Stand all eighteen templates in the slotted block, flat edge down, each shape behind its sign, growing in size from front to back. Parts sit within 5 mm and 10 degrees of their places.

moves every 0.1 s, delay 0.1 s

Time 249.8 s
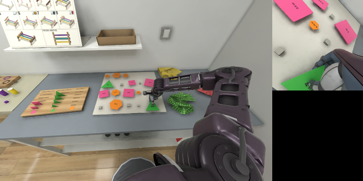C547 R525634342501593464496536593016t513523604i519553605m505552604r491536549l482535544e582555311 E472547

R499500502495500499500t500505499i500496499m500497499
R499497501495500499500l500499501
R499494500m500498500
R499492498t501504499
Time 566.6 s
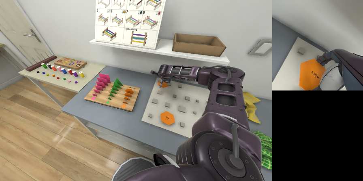C547 R548623379497600497565504576068t513500604i520581605m506582605r492535548l482534544e579557313 E472547

R462500470497520502500
R462500470497520503500e468471518
R464499470498520503500e463466518
R465498471498521502500e463471515
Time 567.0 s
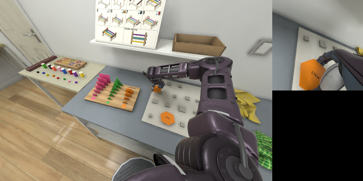C547 R533624367492600496583509555068t513500604i520581605m506582605r492535548l482534544e569550319 E472547

R465499470498521502500e463479513
R464500470498521502500e462482511
R464499470499520501500e462484509
R463500469499520501500e461489508
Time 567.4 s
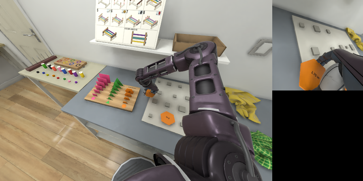C547 R520623356488599497595512530068t513500604i520581605m506582605r492535548l482534544e554541325 E472547

R463501469500520500500e461492506
R463502469500521500500e457491504
R463505470500521500500e457494502
R463507470500521501500e461499501
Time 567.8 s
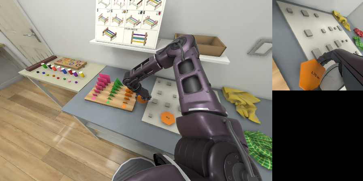C547 R505624344488599501599512502068t513500604i520581605m506582605r492535548l482534544e538537327 E472547

R467511472499518501500
R471513476499516501500
R479512482500512500500
R485509487500508500500
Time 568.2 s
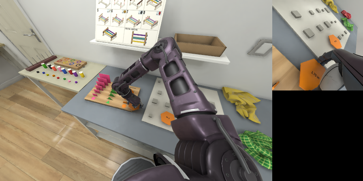C547 R493629334488599504597512478068t513500604i520581605m506582605r492535548l482534544e524539328 E472547

R493505493500504500500
R497501497
hold
Rt499508501
hold
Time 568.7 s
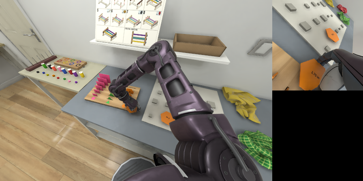C547 R490631331489599504595512472068t513500604i520581605m506582605r492535548l482534544e520541328 E472547

R498501500
R495504501499500499500
R494506501
R496506501
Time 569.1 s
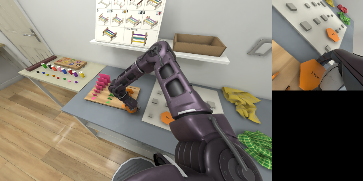C547 R489631332489599504595512473069t512500604i520581606m506581605r492535548l482534544e519542328 E472547

R499504500
R500503499t501509501i499496501
hold
hold
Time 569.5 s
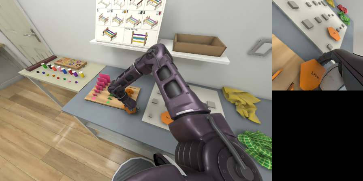C547 R489634332489599503595511472069t512500604i520581606m506581605r492535548l482534544e518544328 E472547

hold
hold
Rt501505500i500497500m500497500
R500499499t500501500i500499500m500499500
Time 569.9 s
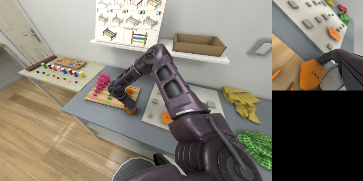C547 R489634332489599503595511472069t512500605i519581606m506581605r492535548l482534544e518544328 E472547

Rt500498500i500502500m500502500
R500498499t500497500i500503500m500504500
R501496498501500501500i500503500
R503493498501500503500t500499500i500498500m500499500r500500501l500500501
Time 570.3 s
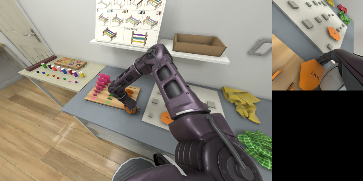C547 R489633332489599503595511472073t512498604i519583606m506583605r492535548l482534544e518544328 E472547

R507492497502500506500l500500502
R511492496503500509500t500503500i500496500m500494500r500499507l501498506
R512494496503500510500i500501500m500499501
R510496496503500511500t500507501i500499500m500497500r500499504l500499503
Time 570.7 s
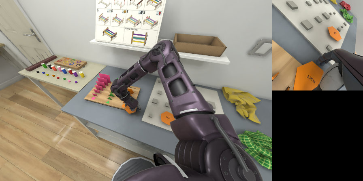C547 R491631332482598506594519473072t512497604i519581606m506582605r492535550l482534546e525540328 E472547

R507497496503500510500t500504500i500496500m500496500r500500502l500500501e529497499
R506497496503500511500t500505500i500496500e532504499
R505498497503500510500i501497500m500495500e535510499
R505499497503500511500t500504500i501497500m500495500e536514498
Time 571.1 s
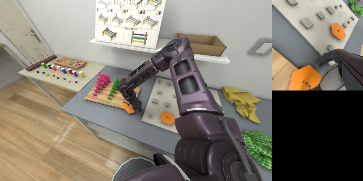C547 R494629331468594510591534474062t513503605i519578606m506578605r492534555l482533550e536539328 E472547

R505499497503500510500m500495500e535514496
R505499497503500511500t500504500i500491500m500495500e535514494
R505499498503500511500t500504500i500497500m500495500e530512493
R505500498503500511500t500504500i500492500m500495500e530512492
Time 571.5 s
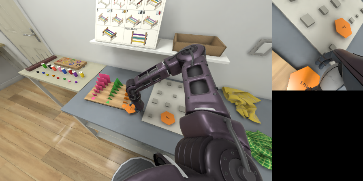C547 R496629330454588513585548476053t513507605i520574606m506572605r492534555l482533550e550544327 E472547

R505501497503500510500t500504500i500496500m500495500e529514491
R505501497503500510500t500504500m500495500e530518489
R505502498503500510500t500504500i500495500m500496500e529515488
R504504498503500510500t500504500i500494500m500495500e524511489
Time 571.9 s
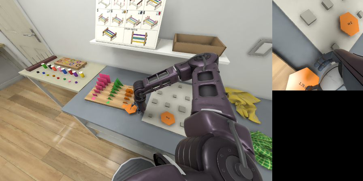C547 R497629330442580517577560478042t513512605i520567606m505566605r492534555l482533550e562550323 E472547

R502506498502500507500t500504500i500494500m500496500e512505494
R500506499t500504500e504502498
Rt500504499i500496499
Rt501509499i499495499m500496499r500500498l500500499
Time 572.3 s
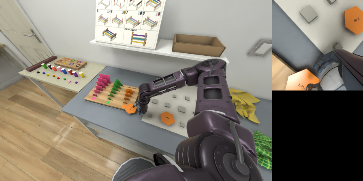C547 R498631329434573519570568480032t513516605i520561606m505561605r492534555l482533550e567553321 E472547

R500499499t500501500i500500499m500499500r500499500l500500501
Ri500502500l500500501
Rr500500501l500500501
R498502500t500504500i500497500m500496500
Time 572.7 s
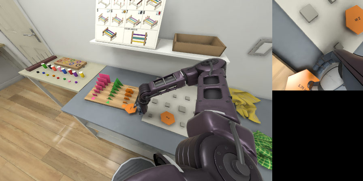C547 R498631329434573519570568480026t513520604i520559605m505559605r492533555l482533550e567553321 E472547

R495506501i500496500m500495500
R492508502t500505500i500496500
R491507502t500501500i500501500m500499500
R492504502t500505499i500498500m500498499r500500499l500500499
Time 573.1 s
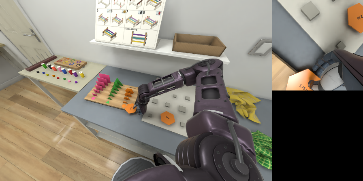C547 R497633330435573519570568480020t513523604i520556605m505555605r492534555l482533551e565554322 E472547

R493502501t500501500m500499500r499500500
R495500500t500504499m500498500
Rt501509498i499495499m500495499r500500498l501500498
Rt500499500i500499500m500501500r500500501l501500500
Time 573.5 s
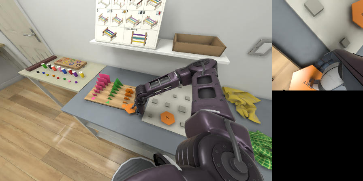C547 R494634331435573519570568480015t513526604i520555605m505554605r491534555l482533550e562554323 E472547

Rt499496501i500497501m500496501r500500501
Rt499495501i500498501m500497501l500500501
Ri500496500
Ri500494500m500494500
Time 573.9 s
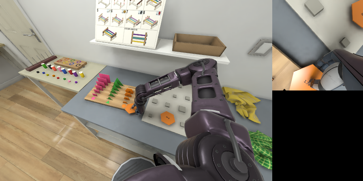C547 R494634331435573519570568480013t513525604i520552606m505550606r491534556l482533550e562554323 E472547

Ri500494500m500495500
Ri500494500m500494500
Rt500503500i500497499m500498499
Rt501510498i499496498m499497498r500500498l500500499
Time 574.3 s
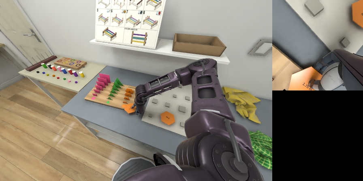C547 R494634331435573519570568480008t512524604i520546606m506544606r491534556l482533550e562554323 E472547

Rt502517495i498495497m499495496l501500498
Rt502517494i498494497r500500497
Rt502517494i499493497m500493496l501500498
Rt502515495r500500498l501500498
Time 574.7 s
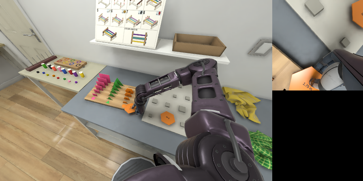C547 R494634331434573519570568480003t512528604i519544605m505543604r491534554l482533548e562554323 E472547

R500499499r500500498
R500496499r500500498l500500498
R500494499
R500492499i498495498r500500498l500500498
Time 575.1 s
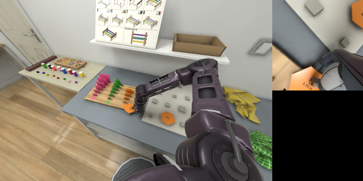C547 R494634331434573519570568480002t513528604i520543604m506542604r492533551l483533546e563554323 E472547

R499492499
R499493500r500501498l500501498
R498494500m498492496r500501498
R498494500
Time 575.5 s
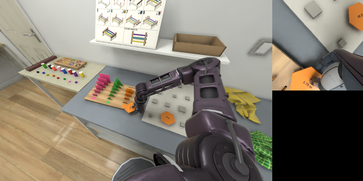C547 R494631331434573519570568480000t513530603i519542604m506542604r492533549l482533544e564553323 E472547

R497492499
R496490500
R495487500
R495483501
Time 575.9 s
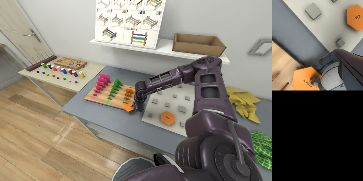C547 R493628331434573519570568480000t513530603i519542604m506541604r492534548l482534543e563552323 E472547

R495481500t500514495i499495499r500501499l500501500
R496486500
hold
hold
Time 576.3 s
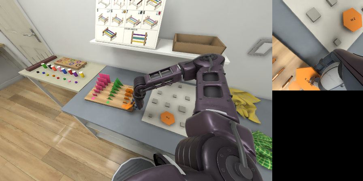C547 R492621331435573519570568480000t513530603i519542605m506540603r492535547l482534543e563549322 E472547

hold
hold
R500496502500497499500t499513496m499495498r500501499
R500492507500495498500t499511497i500497499m499496499
R500487514501491497500t499509497m499497499
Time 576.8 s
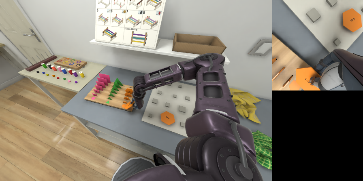C547 R492621332435574518571568480000t513530604i519542605m506540604r492535547l482535543e563549322 E472547

R500486519501488495500t499508497i500498499e496488501
R501486524501484494500
R501487528501482493500t499507498i500499500
R501488529502481492500
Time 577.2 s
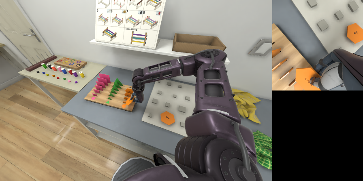C547 R492616339437577508577564493000t513530604i520542605m505540604r492536547l482535543e561545323 E472547

R500489529503481492500t499506498m500497499r499500500
R500490527503480493500e485491504
R500490527503480493500r500500501e484486503
R500490526504481493500e484488503
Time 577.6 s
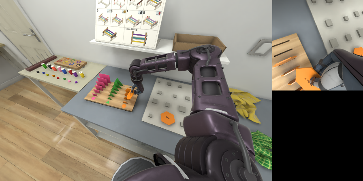C547 R493612350445583494582555516000t512530604i520543606m506541605r491536547l482535543e556542324 E472547

R499490525505481493500m499497498e485492503
R498491523506481494500e489495502
R498492522506480494500
R498493521506480495500
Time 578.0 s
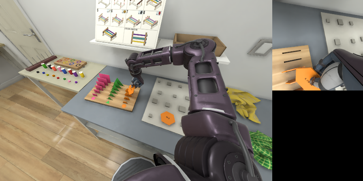C547 R493608360456588486579546540000t512530604i520543606m505541605r492536548l482535543e550538325 E472547

R498494520506480495500
R497496519505481497500
R497498518504480498500
R497500517503480500500
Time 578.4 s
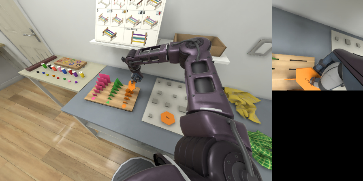C547 R493606369466592482567538564000t512530604i520543606m505541604r492536548l482535543e547538326 E472547

R497501516503480501500
R496504515502479502500
R496508514502479502500
R496514514501479502500
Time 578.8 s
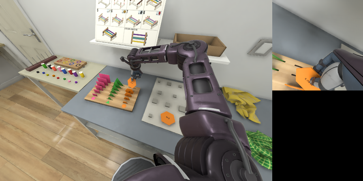C547 R492607375471593476547536581000t512530604i520543606m505541604r492536548l482535543e546541327 E472547

R496518513501480502500
R496522511501482502500
R496522509501484502500
R497519506501488501500
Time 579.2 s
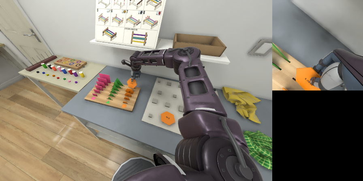C547 R490614381476592469522536591000t512530604i520543606m505541604r492536548l482535543e544547328 E472547

R498513504501492501500
R499507501
hold
hold
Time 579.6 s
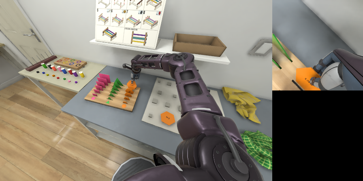C547 R490620383479592467510535593000t512530604i520543606m505541604r492536548l482535543e542552329 E472547

hold
R498501497498500498500
R497503496496501496500
R497504497496501497500
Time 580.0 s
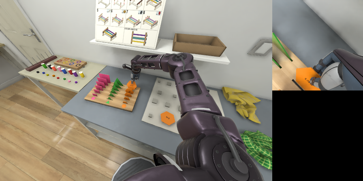C547 R489621383480592466510537592000t512530604i520543606m505541604r492536548l482535543e542552329 E472547

R498503498
R500502499
R500501498501500499500
R499499495507500497500
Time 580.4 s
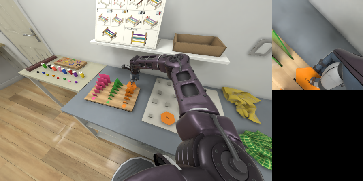C547 R489622382482591463512539591000t512530604i520543606m505541604r492536548l482535543e539553329 E472547

R497497491514500496500i499497499m500498499
R497496487518500495500
R497497486518500495500
R496498487518500495500e507499499
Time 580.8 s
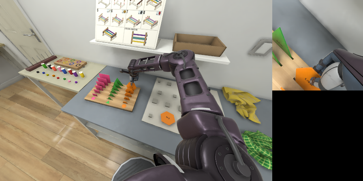C547 R488622380487597481513521597000t512530604i520543606m505541605r492536548l482535543e542549329 E472547

R495499487518500495500
R496500487518500495500
R496501488517500495500
R497503492511500497500
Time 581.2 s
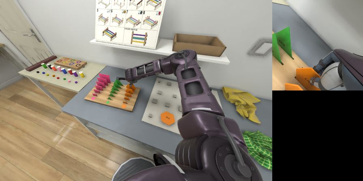C547 R487622376494600505514496599000t512530604i520543605m505541605r492536548l482535543e544548328 E472547

R498503496505500499500
hold
R500500499
hold
